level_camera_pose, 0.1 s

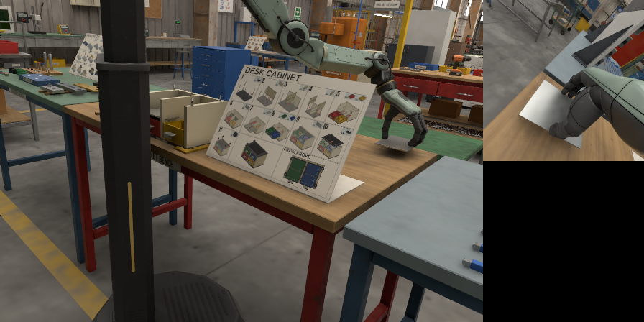R 565 322 1206, 1 100 -1, 76 -1 -65, 82, tips 18 5 148, 27 104 150, 5 108 150, -16 100 145. Base. Camera 1233, 2 34 94, 100 -6 0
R641581552501600499576499435082t500500500i500500500m500500500r500500500 B500500500

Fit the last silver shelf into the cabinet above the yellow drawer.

R636572556501600498570498429067t502529498i500483499m500491499
